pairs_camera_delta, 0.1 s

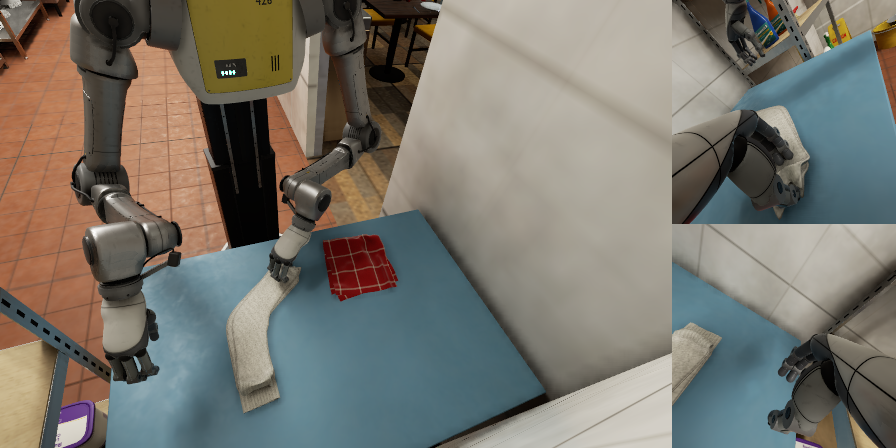R -362 252 627, -10 66 75, 18 75 -64, 50, tips 13 18 134, 25 84 135, 7 84 135, -11 84 132. L -153 130 912, -14 72 68, 48 -55 68, 35, tips 13 -19 134, 25 -69 136, 7 -70 136, -11 -71 131. Base. Camera 1642, 10 -66 -75

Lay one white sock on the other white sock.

R: position x=+0 y=+0 z=+0 grip=-1 thumb thumb_x=+0 thumb_y=+0 thumb_z=+0 index index_x=+0 index_y=+0 index_z=+0 ring ring_x=+0 ring_y=+0 ring_z=+0 | L: position x=-2 y=+3 z=+0 rotation rx=-1.3 ry=-0.9 rz=+0.6 grip=-13 thumb thumb_x=+1 thumb_y=-8 thumb_z=+0 index index_x=+0 index_y=+7 index_z=+0 middle middle_x=+0 middle_y=+6 middle_z=+0 ring ring_x=+0 ring_y=+5 ring_z=+0 | base forward=+0 left=+0 turn_left=+0.0
